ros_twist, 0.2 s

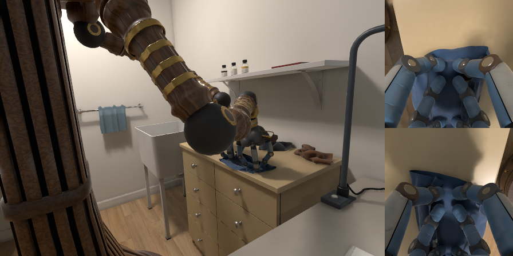R 617 -220 167, 18 0 -98, -69 71 -12, 25, tips 0 -22 179, 22 -1 178, 0 23 178, -23 0 179. L 618 -61 168, 17 0 -99, 70 71 12, 25, tips 0 22 179, 22 0 179, 0 -22 179, -23 0 179. Base. Camera 0 -781 494, 48 86 -18, 86 -50 -7

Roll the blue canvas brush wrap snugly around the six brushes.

right_twist: {linear: {x: -0.010, y: -0.002, z: -0.002}, angular: {x: 0.00, y: 0.00, z: 0.00}}
right_gripper: {position: 0.026}
right_thumb: {thumb_x: 0.000, thumb_y: 0.000, thumb_z: 0.000}
right_index: {index_x: 0.000, index_y: 0.000, index_z: 0.000}
right_middle: {middle_x: 0.000, middle_y: 0.000, middle_z: 0.000}
right_ring: {ring_x: 0.000, ring_y: 0.000, ring_z: 0.000}
left_twist: {linear: {x: -0.011, y: 0.002, z: -0.001}, angular: {x: 0.00, y: 0.00, z: 0.00}}
left_gripper: {position: 0.025}
left_thumb: {thumb_x: 0.000, thumb_y: 0.000, thumb_z: 0.000}
left_index: {index_x: 0.000, index_y: 0.000, index_z: 0.000}
left_middle: {middle_x: 0.000, middle_y: 0.000, middle_z: 0.000}
left_ring: {ring_x: 0.000, ring_y: 0.000, ring_z: 0.000}
cmd_vel: {linear: {x: 0.000, y: 0.000}, angular: {z: 0.00}}
